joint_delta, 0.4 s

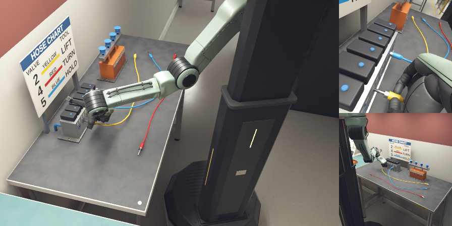R joints -106 36 56 -32 -102 137, 35 620 52, 3 32 -95, 87 -47 -13, 1, tips 23 40 128, 25 67 131, 8 55 76, -13 52 67. Torso joints 744. Base. Camera -889 510 976, 71 -16 -69, -18 -98 5

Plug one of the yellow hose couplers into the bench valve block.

R501505490501505503499t501512494i502490494m500500500r500500500 B500500500
